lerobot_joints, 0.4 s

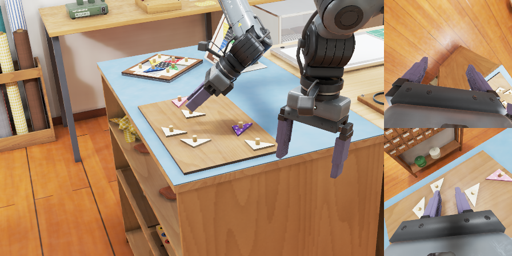R joints 40 20 -115 87 57 -84 -104, 420 -111 80, 67 -29 -68, -40 -92 0, 36. L joints 16 72 -36 102 -67 -21 -42, 387 455 179, 13 -2 -99, 55 -83 9, 94. Torso joints 666. Base. Camera 815 1188 653, -26 -86 -43, -95 32 -7
{"right_j1.pos": 39.9, "right_j2.pos": 20.1, "right_j3.pos": -114.8, "right_j4.pos": 87.5, "right_j5.pos": 57.3, "right_j6.pos": -83.7, "right_j7.pos": -104.5, "right_grip.pos": 38, "left_j1.pos": 15.5, "left_j2.pos": 72.5, "left_j3.pos": -35.5, "left_j4.pos": 101.7, "left_j5.pos": -66.7, "left_j6.pos": -21.0, "left_j7.pos": -42.1, "left_grip.pos": 100, "t1.pos": 666.4, "forward.pos": 0.0, "left.pos": 0.0, "turn_left.pos": 0.0}

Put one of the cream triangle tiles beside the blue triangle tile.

{"right_j1.pos": 37.9, "right_j2.pos": 8.4, "right_j3.pos": -111.2, "right_j4.pos": 77.7, "right_j5.pos": 51.2, "right_j6.pos": -85.0, "right_j7.pos": -103.2, "right_grip.pos": 38, "left_j1.pos": 15.5, "left_j2.pos": 72.5, "left_j3.pos": -35.5, "left_j4.pos": 101.7, "left_j5.pos": -66.6, "left_j6.pos": -21.0, "left_j7.pos": -42.1, "left_grip.pos": 100, "t1.pos": 666.5, "forward.pos": -0.1, "left.pos": -0.1, "turn_left.pos": 0.0}
